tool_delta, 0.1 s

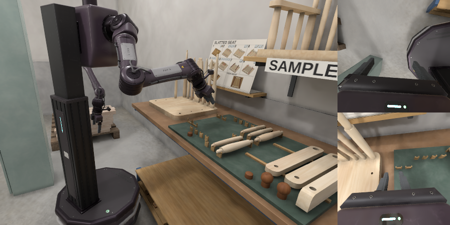R 242 273 1026, 56 73 40, 54 5 -84, 29. L -535 588 1331, -19 97 13, 58 22 -79, 110. Base. Camera 1162, 1 32 95, 100 -3 0

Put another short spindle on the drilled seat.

R494551496499487500500 L500500500500500500500 B500500500
